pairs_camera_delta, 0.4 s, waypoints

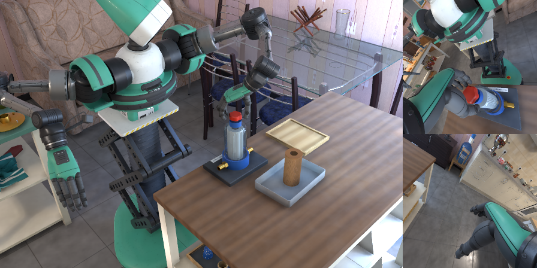R -350 163 1131, 6 82 57, 45 49 -75, 96, tips 15 -12 123, 21 106 124, 4 106 125, -13 107 122, -28 104 102. L 119 -68 1389, 6 82 57, 96 11 -25, 55, tips 15 -11 124, 21 -81 125, 4 -82 126, -13 -81 122, -28 -82 109. Base. Camera 968, -5 -82 -57

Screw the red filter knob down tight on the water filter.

R: position x=+0 y=+0 z=+0 thumb thumb_x=+0 thumb_y=+0 thumb_z=+0 | L: position x=-4 y=+0 z=+0 rotation rx=-2.8 ry=-42.8 rz=-29.1 grip=-1 thumb thumb_x=+0 thumb_y=+0 thumb_z=+0 index index_x=+0 index_y=-1 index_z=+0 middle middle_x=+0 middle_y=+0 middle_z=+0 ring ring_x=+0 ring_y=-1 ring_z=+0 little little_x=+0 little_y=-2 little_z=+0 | base forward=+0 left=+0 turn_left=+0.0
